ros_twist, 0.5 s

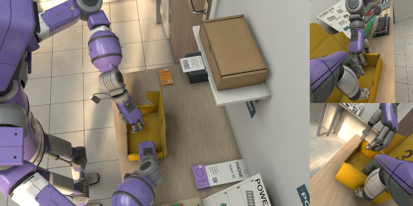R 408 -110 28, 2 12 -99, 7 99 12, 18, tips 15 32 123, 21 65 125, 4 66 125, -13 65 121. L 366 2 95, -8 -2 -100, -60 80 4, 35, tips 15 -22 124, 21 -72 125, 4 -72 125, -12 -72 121. Base. Camera 392 -522 1214, 7 47 -88, 98 -18 -2

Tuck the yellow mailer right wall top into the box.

right_twist: {linear: {x: 0.000, y: 0.000, z: 0.000}, angular: {x: 0.00, y: 0.00, z: 0.00}}
right_gripper: {position: 0.003}
right_thumb: {thumb_x: 0.001, thumb_y: 0.010, thumb_z: -0.006}
right_index: {index_x: -0.001, index_y: -0.007, index_z: -0.002}
right_middle: {middle_x: 0.001, middle_y: -0.005, middle_z: -0.002}
right_ring: {ring_x: 0.001, ring_y: -0.005, ring_z: 0.000}
left_twist: {linear: {x: -0.028, y: -0.071, z: -0.004}, angular: {x: -0.40, y: -0.39, z: 0.43}}
left_gripper: {position: 0.035}
left_thumb: {thumb_x: 0.000, thumb_y: 0.000, thumb_z: 0.000}
left_index: {index_x: 0.000, index_y: 0.000, index_z: 0.000}
left_middle: {middle_x: 0.000, middle_y: 0.000, middle_z: 0.000}
left_ring: {ring_x: 0.000, ring_y: 0.000, ring_z: 0.000}
cmd_vel: {linear: {x: 0.000, y: 0.000}, angular: {z: 0.000}}
